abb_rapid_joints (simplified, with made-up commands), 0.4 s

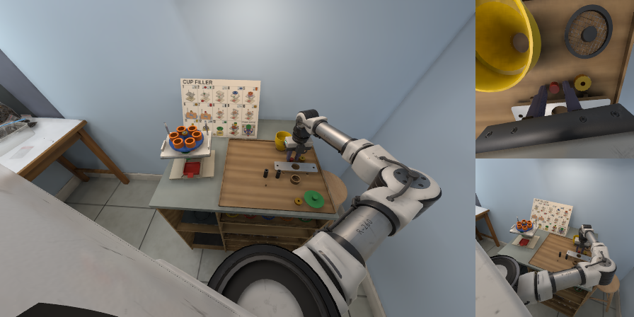R joints 40 93 -100 82 -85 81 14, 828 5 827, 0 0 -100, 47 -88 0, 31. Torso joints 610. Base. Camera 242 33 1400, 61 28 -74, 41 -91 0
MoveAbsJ [40.1,93.4,-99.8,82.4,-85.4,80.6,13.9], v10, fine, tool0;
g_MoveTo 31.1;
Set_torso [609.7];
Set_base [0.0,0.0,0.0];

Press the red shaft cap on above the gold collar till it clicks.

g_MoveTo 10.1;
